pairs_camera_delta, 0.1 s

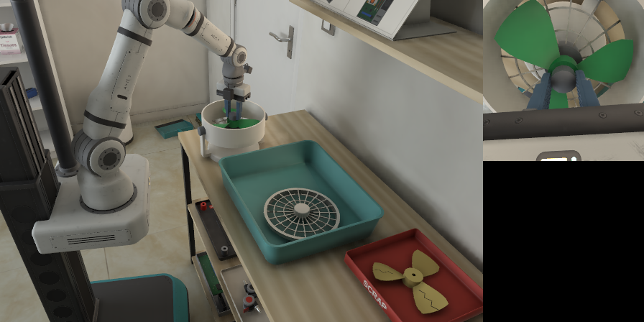R -29 -167 1454, -1 81 58, 87 30 -40, 33. Base. Camera 866, 2 -82 -58

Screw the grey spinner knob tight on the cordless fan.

position x=-1 y=+0 z=+0 rotation rx=-0.1 ry=+1.2 rz=+0.9 grip=-32 | base forward=+0 left=+0 turn_left=+0.0
